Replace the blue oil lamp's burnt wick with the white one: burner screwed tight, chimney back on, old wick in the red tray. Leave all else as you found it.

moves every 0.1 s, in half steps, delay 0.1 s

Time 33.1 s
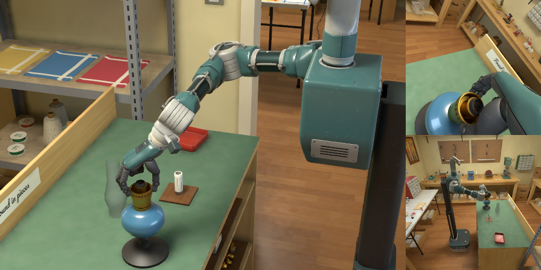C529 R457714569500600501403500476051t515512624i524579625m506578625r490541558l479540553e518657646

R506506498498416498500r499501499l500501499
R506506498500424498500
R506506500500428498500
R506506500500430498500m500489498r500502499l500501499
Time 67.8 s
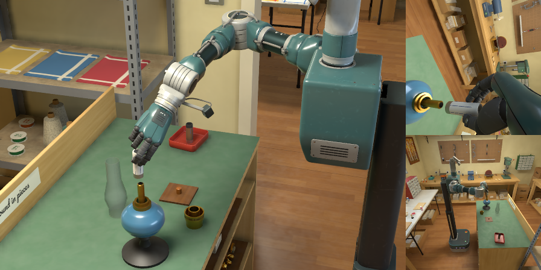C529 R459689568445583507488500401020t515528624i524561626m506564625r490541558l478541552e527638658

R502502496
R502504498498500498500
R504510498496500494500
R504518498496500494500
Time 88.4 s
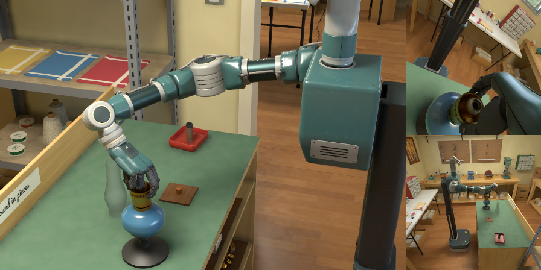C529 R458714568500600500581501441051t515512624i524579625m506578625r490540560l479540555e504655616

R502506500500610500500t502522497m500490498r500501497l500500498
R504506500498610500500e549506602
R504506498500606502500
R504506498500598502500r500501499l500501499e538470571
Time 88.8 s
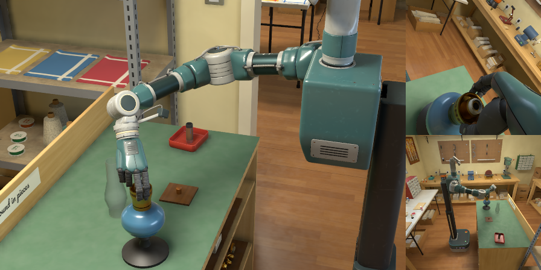C529 R457714568500600500514500401051t514512624i523579625m506578625r490541557l479540552e513657638

R504506498500586500500
R506508500500576500500e517454533
R506508500500570500500t504522497r499501499l500501499e507450517
R506508500502566500500e503446508
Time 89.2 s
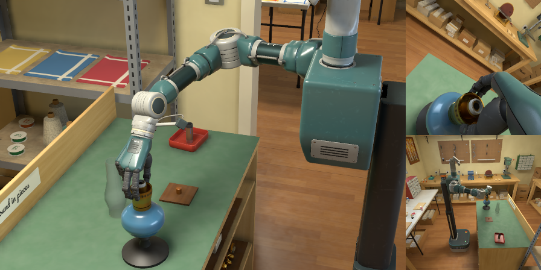C529 R457714568500600500454500411051t513512624i523579625m506578625r490542557l478541552e519648649

R506508500502562500500e496462498
R506508498502560500500e496488496
R508508497502568500500
R506506498500578500500
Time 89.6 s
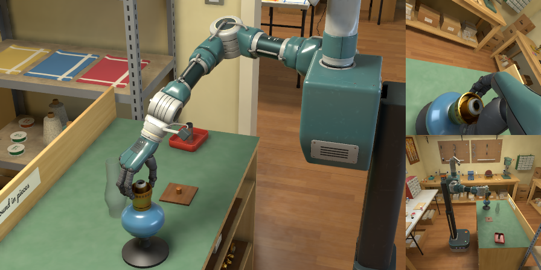C529 R457714568500600500419500441051t514512624i523579625m506578625r490542556l478542551e519640650

R506506498500586500500e482528473
R506506498502596500500
R504506496502604500500e460528433
R504504496502608500500
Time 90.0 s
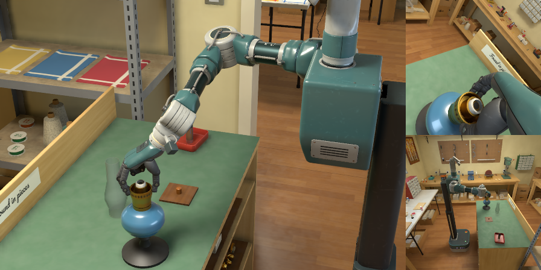C529 R458714569500600499400500504051t515513624i523580625m506579625r490542556l478542551e515646644

R504504496502604500500
R504504496502586500500e472524430
R504504496504562500500
R504504496502532500500
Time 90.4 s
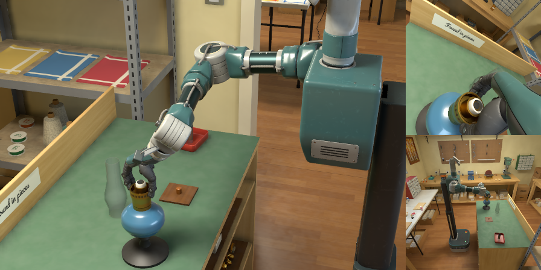C529 R458714569500600499425500567051t514513624i523580625m506579625r490542556l478542551e508651629

R504504496502510500500
hold
hold
R502502496t502515498i499492499m500492498
R502502496500496500500t501504500i500498500m500498500
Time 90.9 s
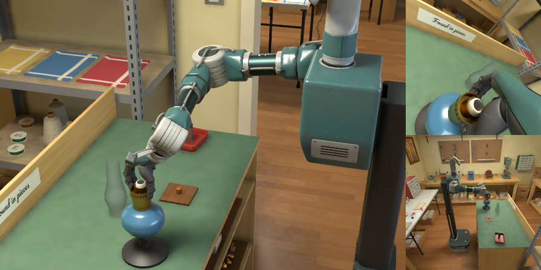C529 R458714569500600500432500573051t515513624i523580625m506579626r490542556l478542551e507652625

R502500496500494500500t500499500i500501500m500501500
R502500496500490500500t500499500i500501500m500501500
R501500494500472500500t500498500i500502500m500502500
R502500494500450500500t500498500i500502500m500502500
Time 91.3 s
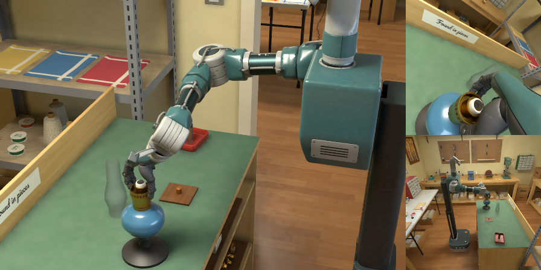C529 R458714568500600500427500568055t515511624i523582625m506581626r490542556l478542551e507652626

R502500496500424500500t500494500i500506500m500507500r500499502l500499501e523476560
R504500498500404498500t500493500i500508500m501510499r500499504l500499504
R504500500500396498500l500499503e538472575
R502500500500396500500m501503500r500499506l501499505
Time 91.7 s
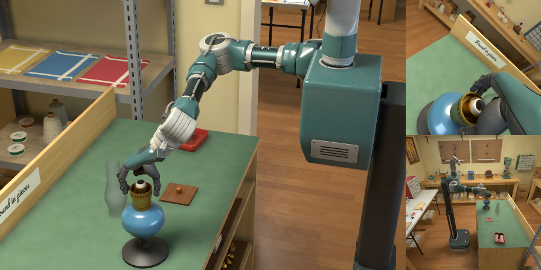C529 R458715568501600500401501514069t515505624i523589625m506590625r490541559l478541553e511648638

R502498500498404500500
R502500498498412498500m500499500r500499505l500500503e519460533
R502500498498420498500r500500502l500500502
R500498498498432500500r500500502
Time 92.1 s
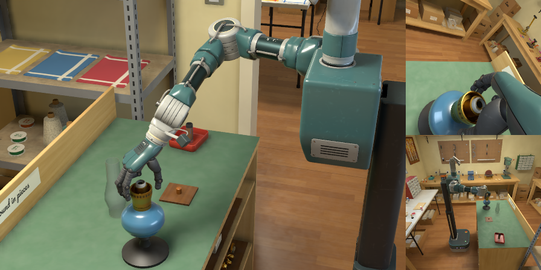C529 R458715568501600501415501447072t515503624i523591625m507591625r490540565l478540558e518641648

R500498498498440500500
R500498498498442500500l501500501
R500498496500438500500e502552502
R500500496500434500500l501499501e502582496
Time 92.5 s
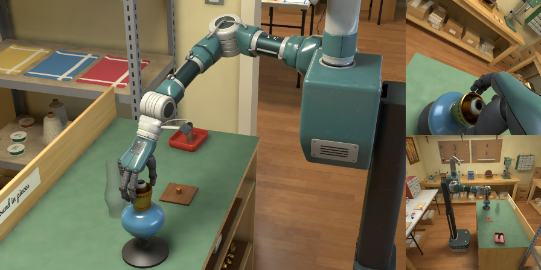C529 R458714568500600500447500415073t515503624i523591625m506591625r490540566l479540559e518639649

R502500496498428500500e497588482
R502500498500416500500
R502500498500402500500
R500498496500396500500
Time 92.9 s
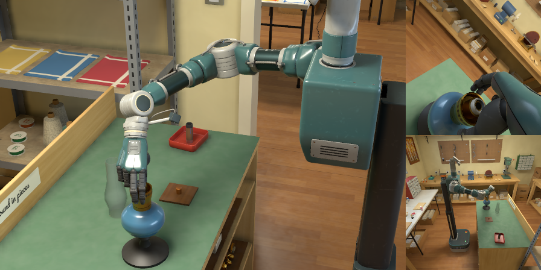C529 R458714568500600500503500400073t515503624i523591625m506591625r490540566l479539560e517654645

R502498496500394500500
R502498498502392500500e451488388
R502498498502392500500
R500496498502408500500e467478392
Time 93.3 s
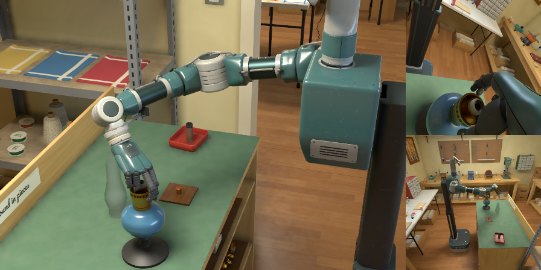C529 R458714568500600499573499432073t515503624i523591625m506591625r490540566l479539560e507657626

R502498500504428500500
R500496502504456502500
hold
R502500502
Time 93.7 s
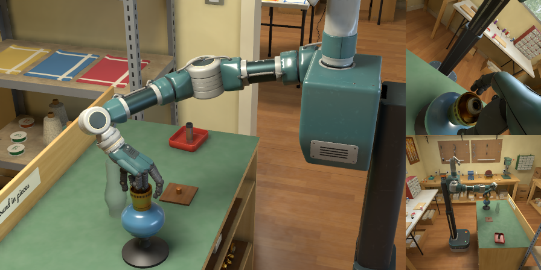C529 R458714568500600499596500470073t515503624i523591625m506591625r490540566l479539560e503653609

R502500500502500500500
hold
hold
Rt500501500i500499500m500499500
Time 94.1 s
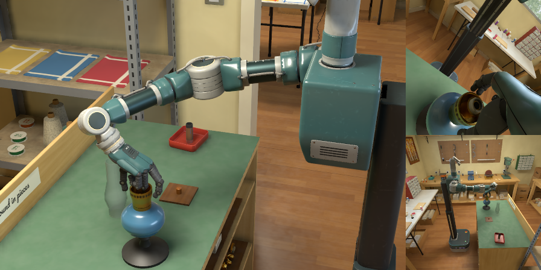C529 R458714568501600500596499471073t515503624i523591625m506591625r490540566l479539560e503653608

Rt500505500i500495500m500495500
hold
Rt500505500i500495500m500495500
Rt500504500i500495500m500495500
Rt500504500i500495500m500495500
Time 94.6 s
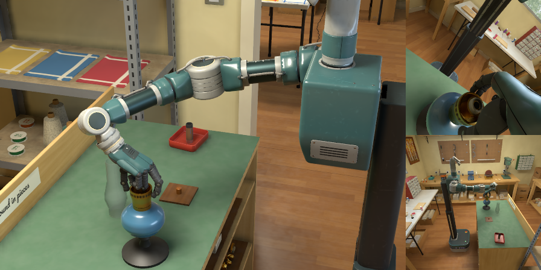C529 R458714568500600500596500471063t515508624i523586625m506586625r490540566l479539560e502653608

Rt500504500i500495500m500495500
Rt500504500i500499500m500495500
Rt500499500m500500501
Rt500508500i500496500m500497500r500500499l500500499
Rt501520498i499490499m500491498r500500497l500500498
Rt502531494i499484498m500485496l501500497
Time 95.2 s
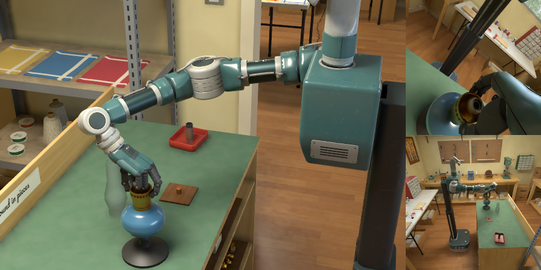C529 R458714568500600500596500471055t515511625i523582625m506581626r490540566l479539559e502653608

Rr500500497
R504500498500516500500t502531493i499482498m499483496r500500497l501501497
R504502498500540502500i498482497r500500497
R506504500500566502500r500500497l500500498e511508565
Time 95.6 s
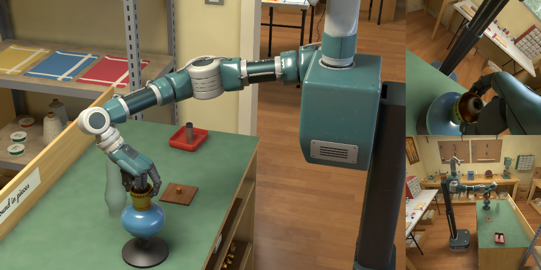C529 R458714568500600500594500466051t515514625i524580625m506580625r490540562l479539556e503654610

R504506498500586500500t503531493i498483497r500500497l500500498
R504506498500598500500
R504506498500600502500i498484498m500485496r500501497l500501498e540510601
R506508498500600502500
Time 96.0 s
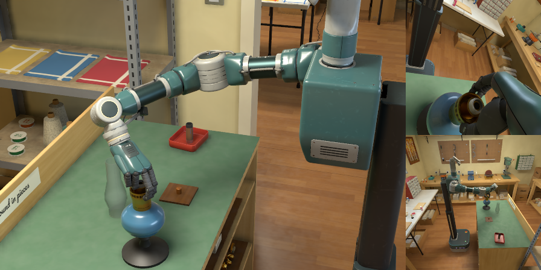C529 R458714568500600501559500419051t514513625i524579625m505578625r490540559l479540553e508656627

R506508498500602500500e545490587
R506508496498596500500m501486496r500501499l500501499e538478569
R506508496500584500500e528462550
R506508498500576500500e514450529
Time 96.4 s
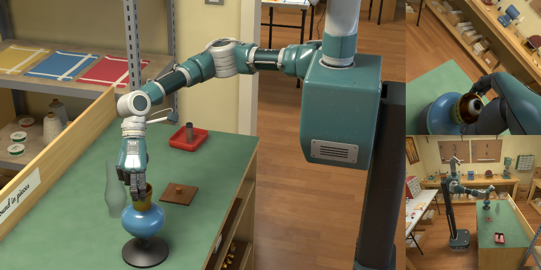C529 R458714568500600500490500400051t514513625i523579625m505578625r490541557l479541552e517653645

R506508498502568500500r499501499l500501499
R506508498502560500500
R506508498500554500500t507532492r500502499
R506508498500550500500
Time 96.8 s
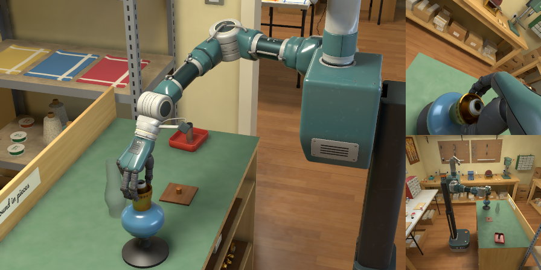C529 R458714568500600500443500418051t511513624i524579625m507579625r490542556l478542551e519641649

R504508498502548500500t511532493r500501500
R504508498502548500500
R504506498502548500500e493514493
R504506498502544500500t513532493m498484496
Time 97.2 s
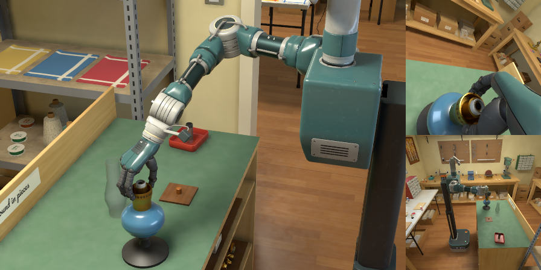C529 R458714568500600499418499443051t509513624i524579625m507579625r490543556l478542550e518640649

R502506498502528500500
Rt519532493i497485497m498483496
R502506498502506500500
Rt522532493
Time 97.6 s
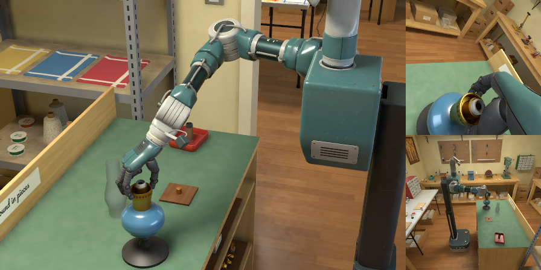C529 R458714568500600499409499459050t506514623i525578625m507580625r490543556l478542550e518642648

hold
R504504498t514524496i497490498m499488497
Rt505507500i499497500m499496500
Rt500499500i500501500m500501500
R504502498t500499500i500501500m500501500
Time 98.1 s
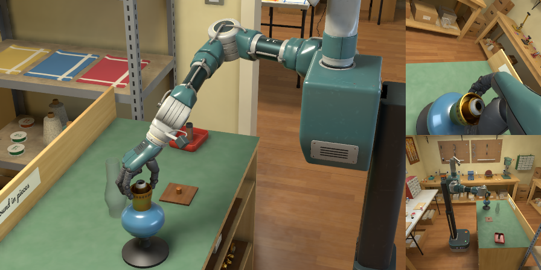C529 R458714568499600499409499459051t506513623i525578625m507580625r490543556l478542550e518642648

R504498498t501498500i500502500m500502500
R502492498t501498500i500502500m500502500
R502480498t503493500i500506500m500505500r500499502l500499501
R502458500t505490501i499510500m500511500r500498504l500499503
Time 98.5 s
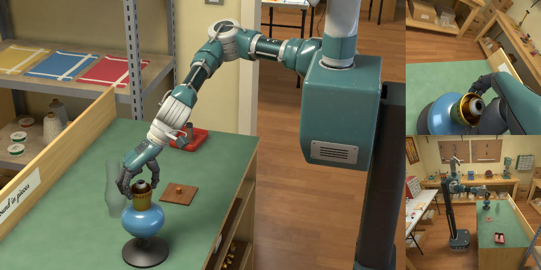C529 R458714568500600500408500461056t506511623i525581625m507583625r490543556l478542550e518642648

R500444502502500500500t507493501i499508500m499508500r500497505l501498506
R495448510506494503500m499503500r500499506l501499504e506460505
R490462523511488507500t504500500e511464511
R485482541515484513500t502501500r500501503l500500502e515480517
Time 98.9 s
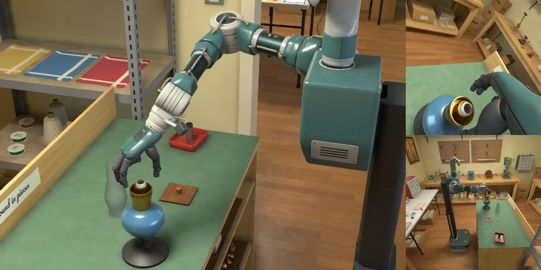C529 R457704569499600502409499459074t512502624i524590625m506592625r490540561l478540556e519635649

R480502554519480516500m500499500r500500502e520488522
R479512558522476518500r500500502
R479518558524476518500t501500500l500500502
R479518556524476518500r500499501
